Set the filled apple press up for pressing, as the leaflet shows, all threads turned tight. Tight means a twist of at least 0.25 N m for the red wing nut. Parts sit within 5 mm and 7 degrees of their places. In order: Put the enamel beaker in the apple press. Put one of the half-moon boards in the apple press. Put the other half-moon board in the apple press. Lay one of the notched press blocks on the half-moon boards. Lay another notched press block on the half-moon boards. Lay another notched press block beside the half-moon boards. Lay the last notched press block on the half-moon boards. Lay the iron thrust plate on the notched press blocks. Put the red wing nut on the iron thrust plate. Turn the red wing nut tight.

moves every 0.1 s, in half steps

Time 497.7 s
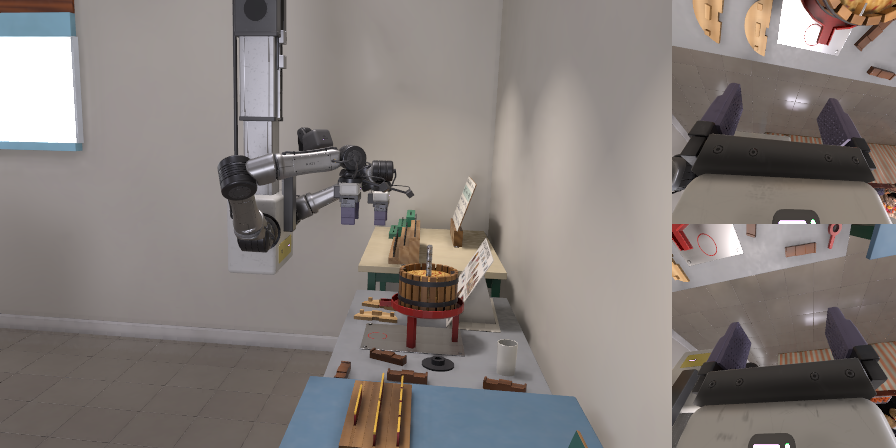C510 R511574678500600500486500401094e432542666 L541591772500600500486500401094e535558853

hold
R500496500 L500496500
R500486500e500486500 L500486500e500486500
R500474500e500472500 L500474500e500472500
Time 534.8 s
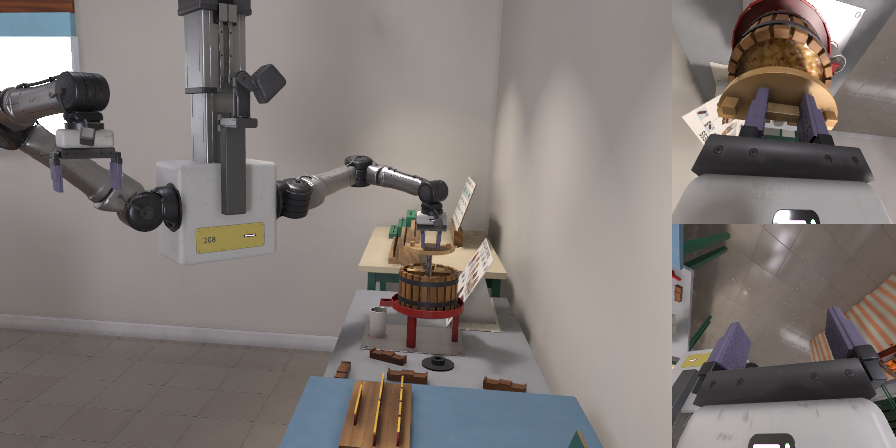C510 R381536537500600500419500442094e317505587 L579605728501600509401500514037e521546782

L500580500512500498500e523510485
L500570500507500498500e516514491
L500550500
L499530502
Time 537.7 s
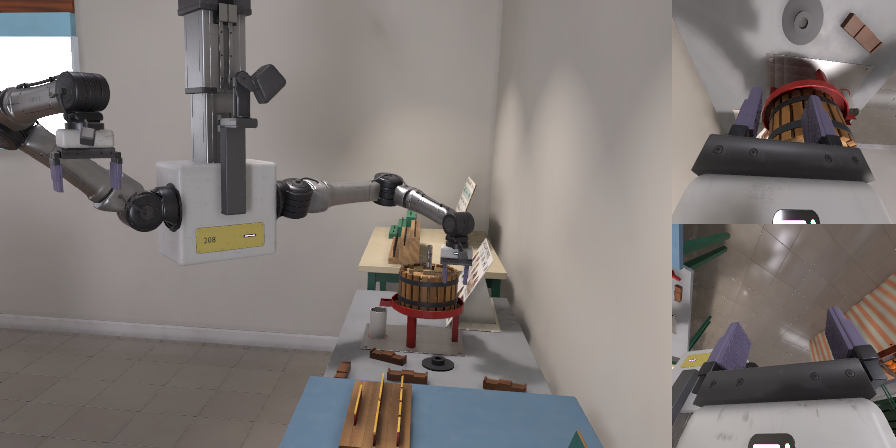C510 R381536537500600500419500442094e317505587 L596625694499600500403499526050e545559760

L552562396498570499500
L549568399500588500500
L547572403501598498500
L547578404499598497500e533550390
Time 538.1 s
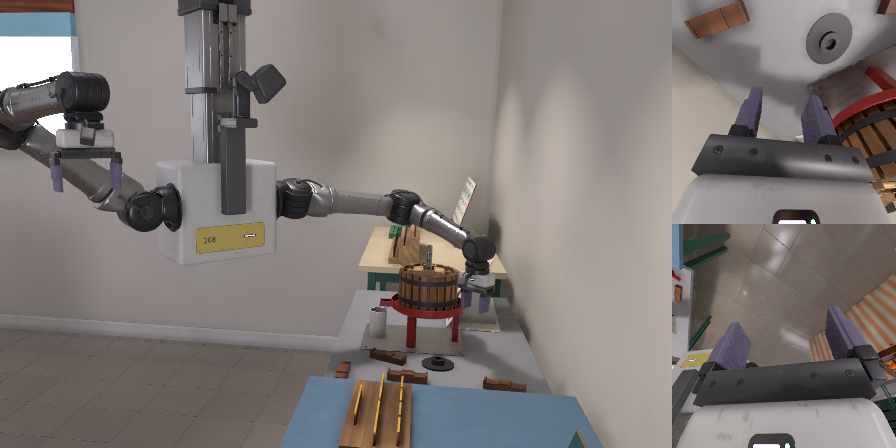C510 R381536537500600500419500442094e317505587 L606640672499600500440499580050e556571737

L544584410499598497500e527548382
L545586414499598497500
L540590421499594497500
L534592430499588497500
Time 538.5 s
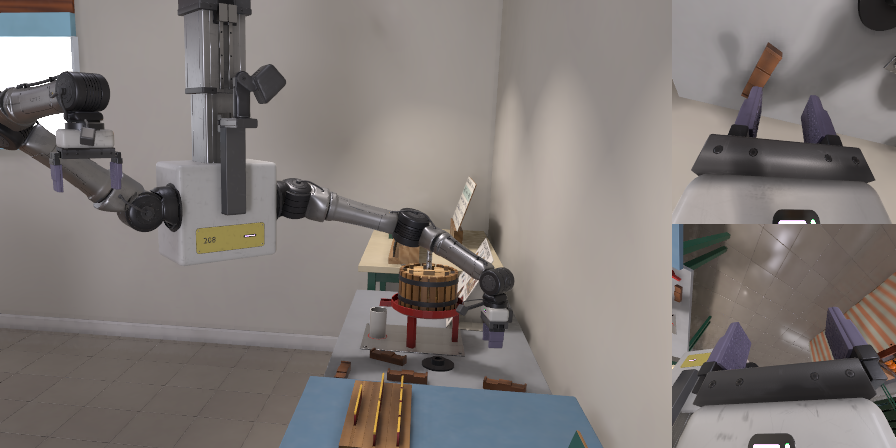C510 R381536537500600500419500442094e317505587 L615659654499600500506500600050e560583710

L528578446501574498500
L521556463501554498500
L513530484501530498500
hold
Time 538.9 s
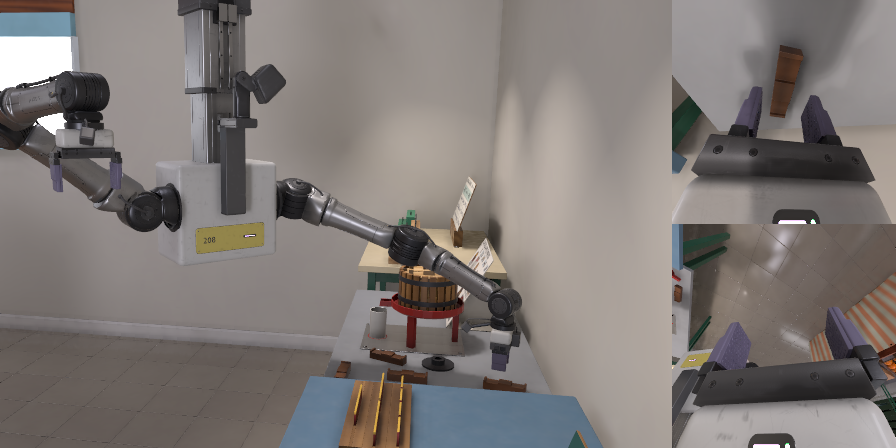C510 R381536537500600500419500442094e317505587 L618670646499600500539500592050e556593689

hold
L503500503
hold
L498502499
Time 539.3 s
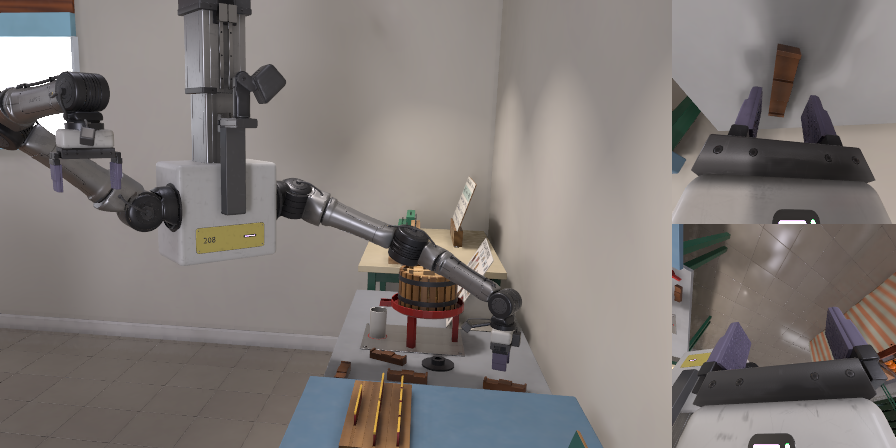C510 R381536537500600500419500442094e317505587 L619670647500600500539500592050e556593689

L487514506
L476528512498500499500
L473546513
L477554508
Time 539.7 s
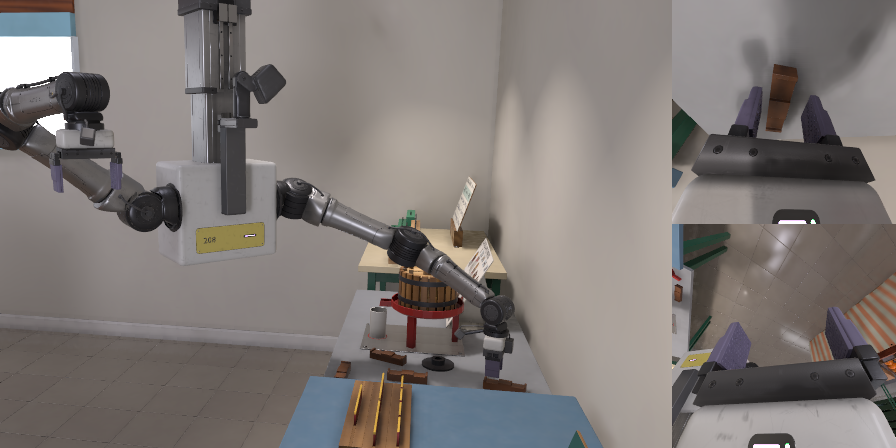C510 R381536538500600500419500442094e317505587 L614677649500600500539500592050e556595694

L487546501
L496528500500500500470
L500512500
L502506501
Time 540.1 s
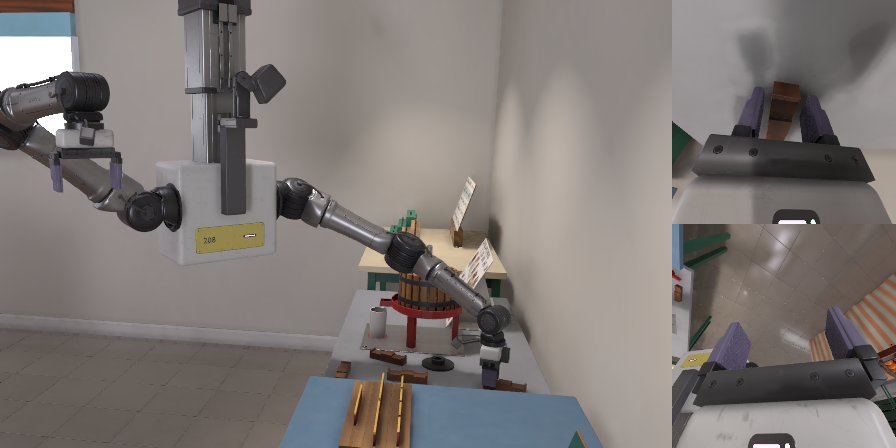C510 R381536537500600500419500442094e317505587 L613683649500600499539500592042e554599692

hold
hold
hold
L500474496500500500490
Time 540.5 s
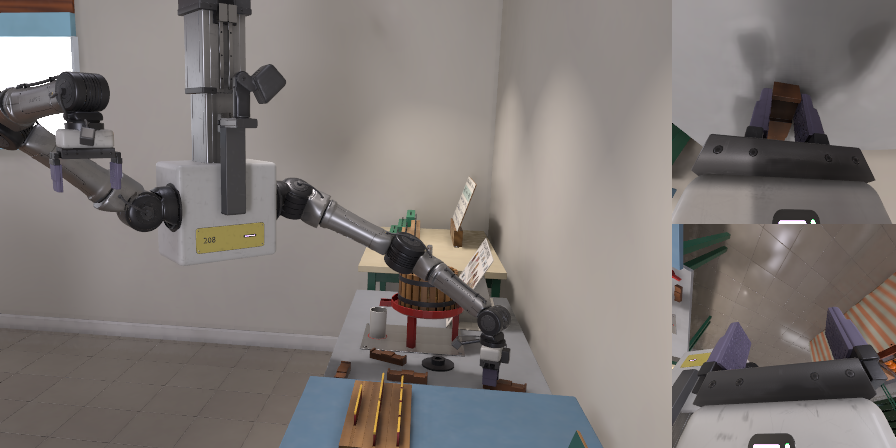C510 R381536537500600500419500442094e317505587 L613683649500600500539500592030e554599691

L496446488502498501490e519460527
L492416471500486500500
L484396453500474500500
L480384442500466500500
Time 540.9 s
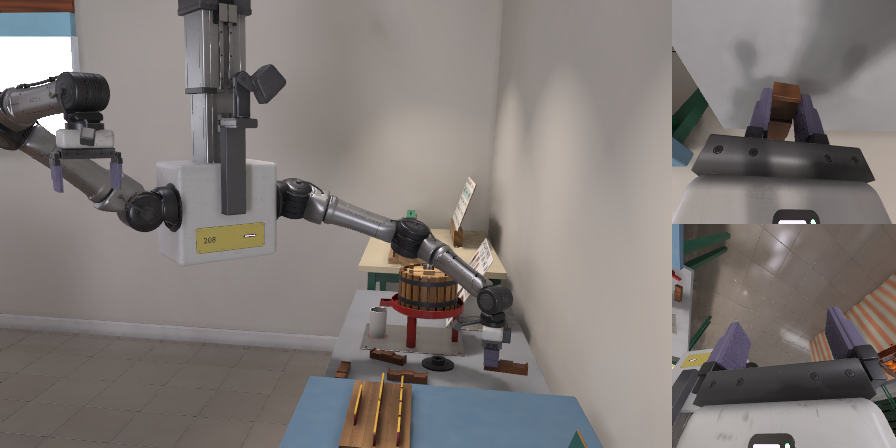C510 R381536538500600500419500442094e317505587 L610663641501600500526500596030e558589698

L479380440500460500500
L480380441500456500500
L482380441499454502500e507450481
L480380441499456502500e507446472
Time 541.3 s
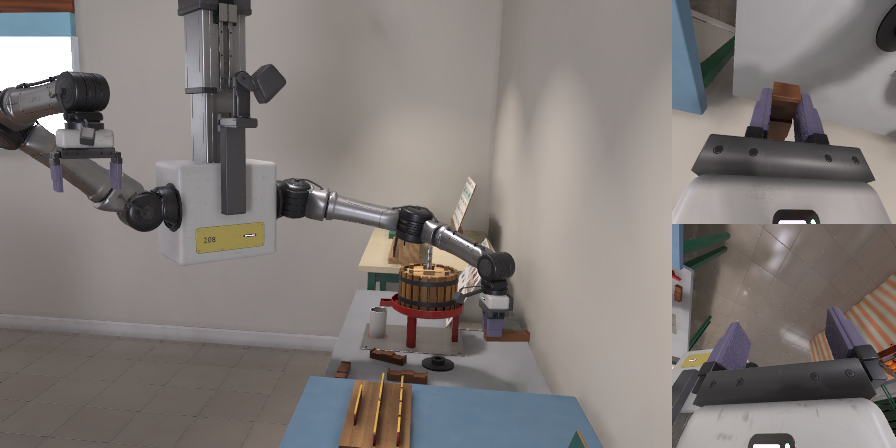C510 R381536537500600500419500442094e317505587 L606636628500600500493500600030e561578696

L480380442502456501500
L480380442502456501500
L482378443500456500500
L481380445500458500500
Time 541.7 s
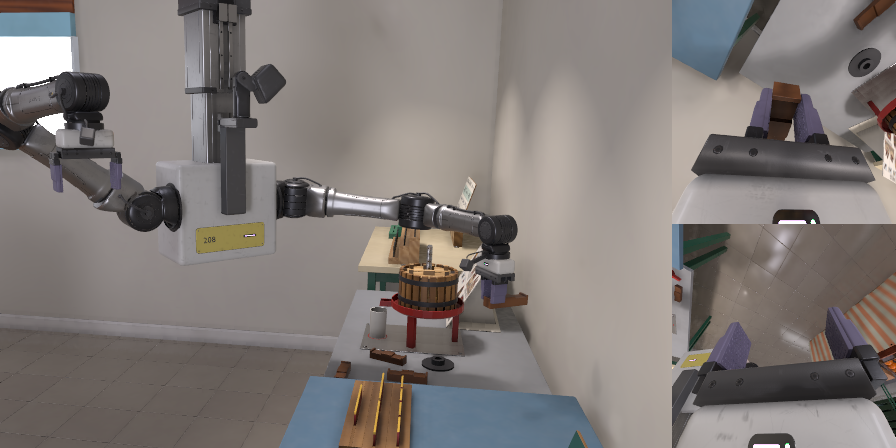C510 R381536537500600500419500442094e317505587 L602609616500600500461500592030e561568688

L482386448500460500500
Re500500500 L487410458500466500500e490454455
L490438470500476500500e490464466
Re499498502 L495470485500488500500e494482483
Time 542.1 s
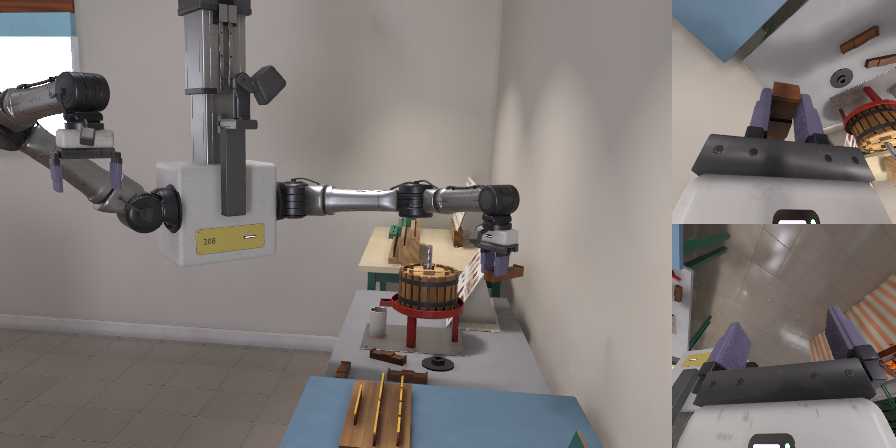C510 R381536537500600500419500442094e317505587 L599592608500600500441500581030e559558678

hold
L500500500
hold
hold
hold
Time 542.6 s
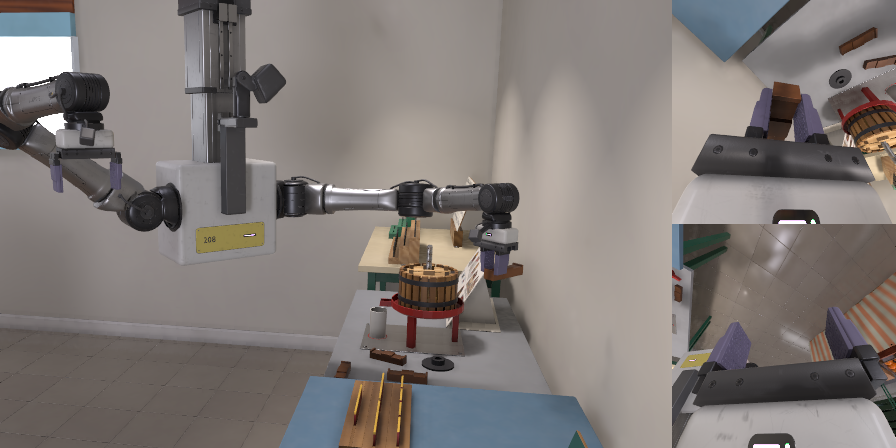C510 R381536537500600500419500442094e317505587 L599592608500600500441500581030e559557678

B501499503
B502498511
B504496522
B507493533
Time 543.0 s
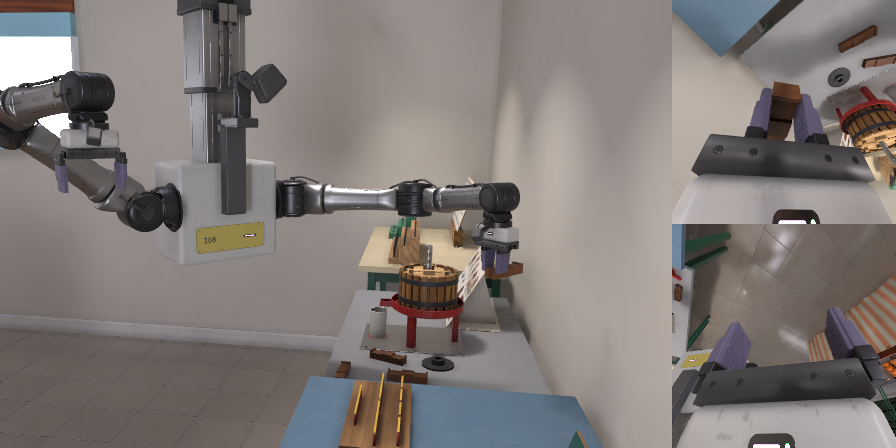C510 R385536535500600500421500439094e320505582 L601592612500600500438500579030e558557681

B509490543
B511488552
B513486561
B513484568
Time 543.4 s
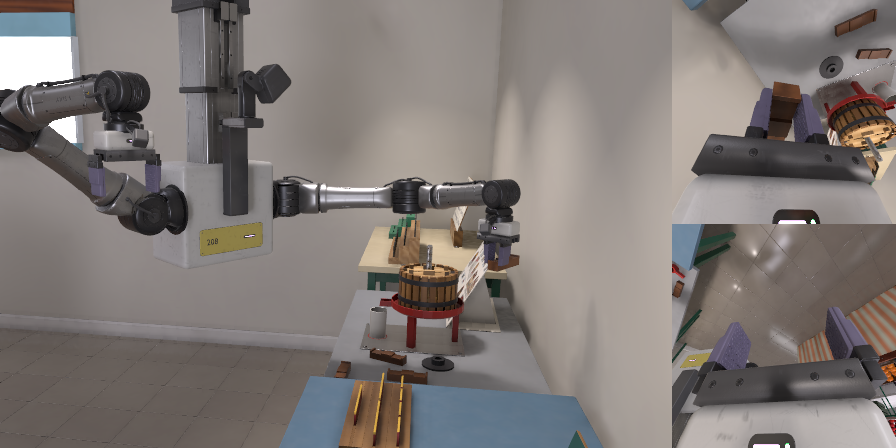C510 R407536525500600500431500428094e335504562 L608592635500600500427500568030e555558697

B513482572
B513480575
B512479577
B510478577
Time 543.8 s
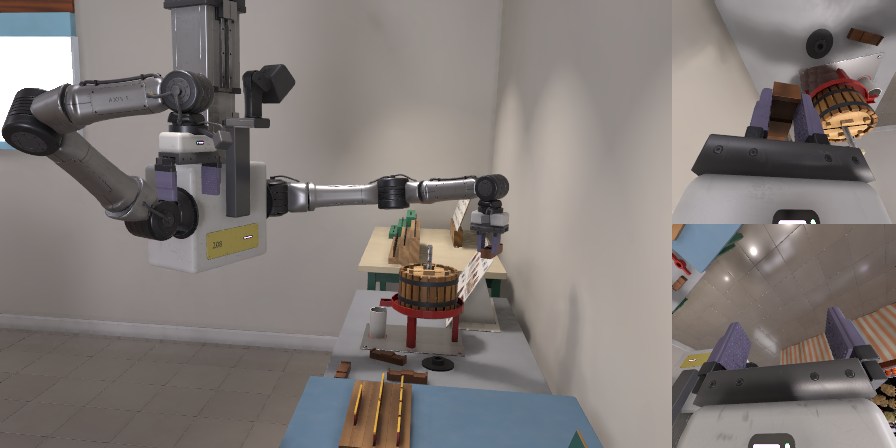C510 R439536517500600500449500414094e361504537 L609592670500600500413500550030e544558718

B508478575
B507479572
B506481566
B504483559
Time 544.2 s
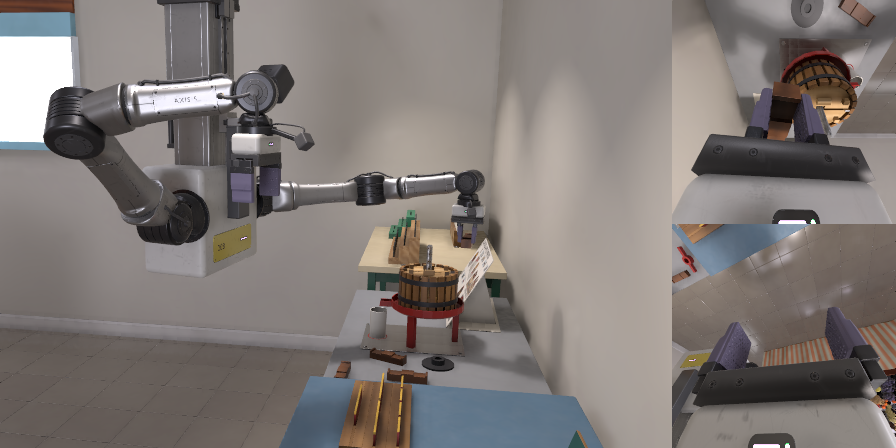C510 R468536517500600500469500405094e388504518 L601592703500600500404500529030e527558736

B502485551
B502487542
B501490532
B500494521
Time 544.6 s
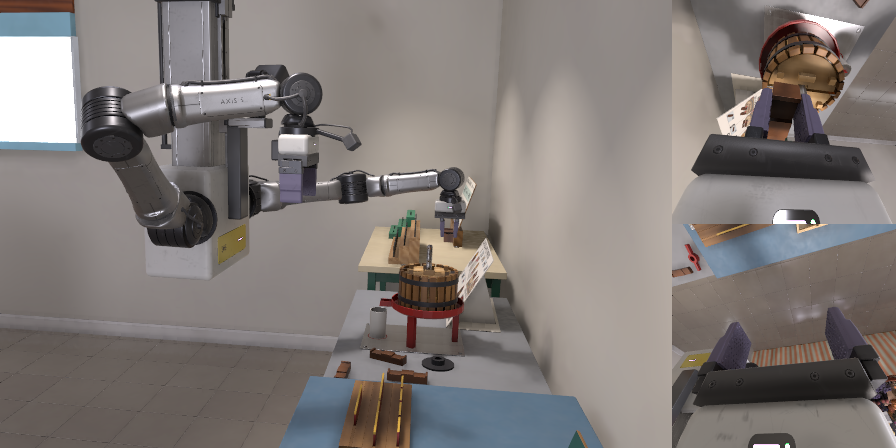C510 R485536520500600500482500402094e405504511 L591592722500600500401500516030e514558745

B500498509
hold
hold
hold
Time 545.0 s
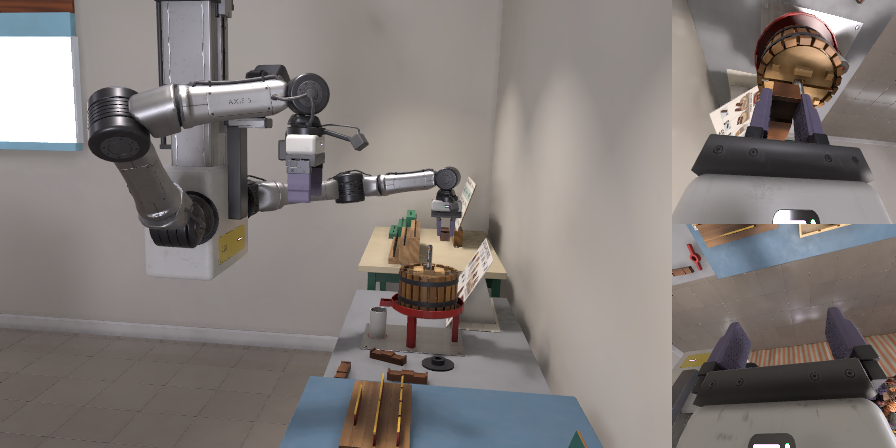C510 R487536521500600500484500401094e407505510 L590592725500600500401500515030e512557746

hold
L499520503
L499544503
L498570505
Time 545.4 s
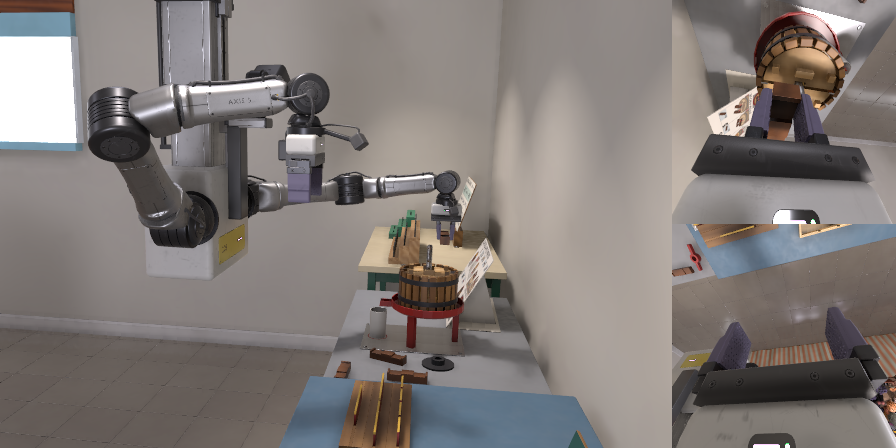C510 R487536521500600500484500401094e407505510 L590596725500600500401500515030e512560746

L496582506500498500500
L496572506
L498550505
L501526502
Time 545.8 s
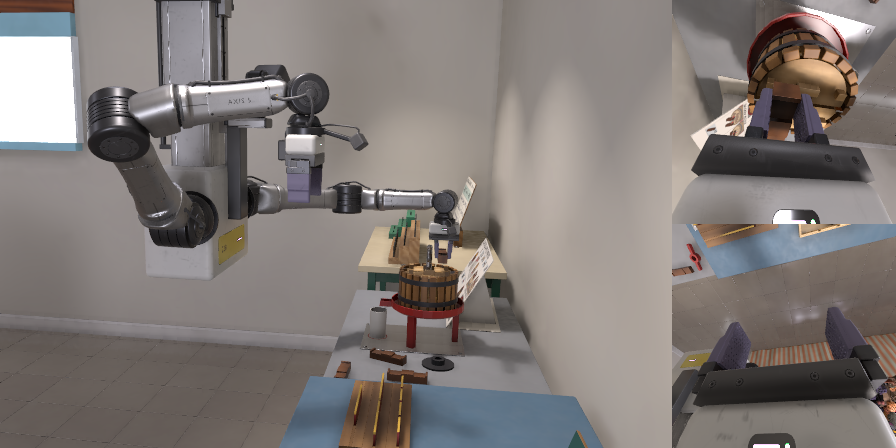C510 R486536521500600500484500401094e407505510 L589612726500600500401500514030e511567748

hold
hold
hold
L499506509498500486500
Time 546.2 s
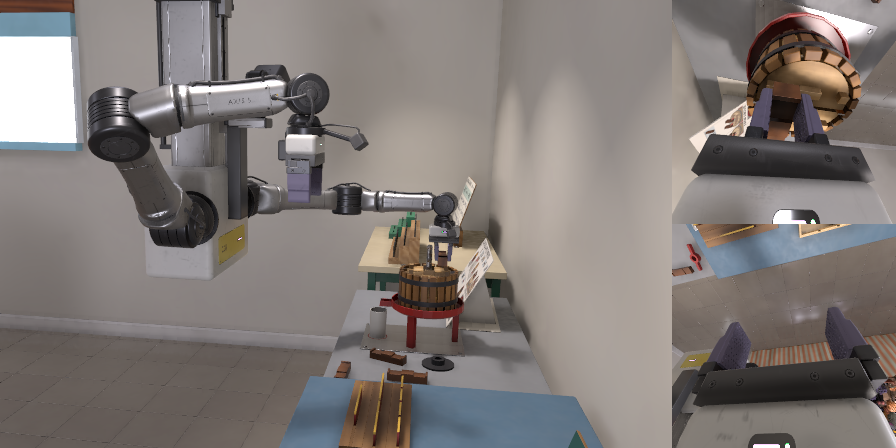C510 R487536521500600500484500401094e407505510 L589613726501600500401501514030e510568748

L499512518495500474500
L494516516495500472500
L493516505496502476500e467506545
L494516501498500486500
